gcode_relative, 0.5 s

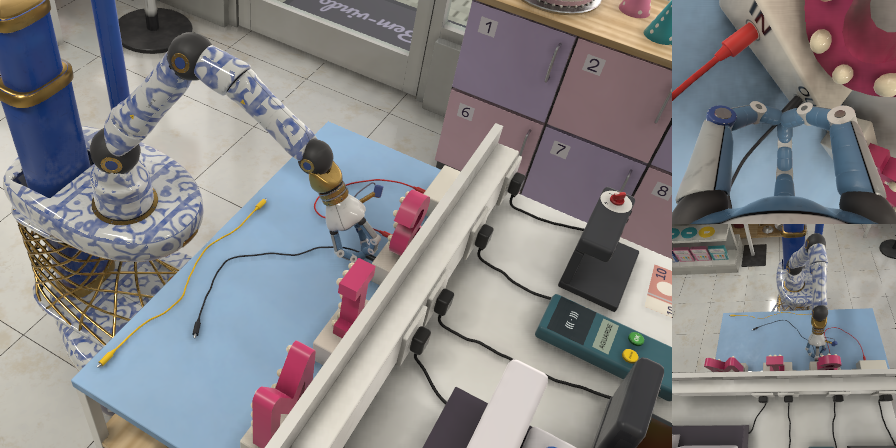R 682 86 32, 60 -4 -80, 34 -89 30, 1, tips 0 -11 133, 5 2 130, -7 5 134. Base. Camera 1065 -895 1225, -30 62 -72, 86 50 8

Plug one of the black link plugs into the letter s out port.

G91 G1 X-8.7 Y0.1 Z1.1 A0.0 B0.0 C0.0 S31.2
M100 (thumb) 0.0 -28.2 8.0
M100 (index) 26.2 15.0 8.9
M100 (middle) -32.5 18.5 12.4
M100 (base) 0.4 0.0 0.0
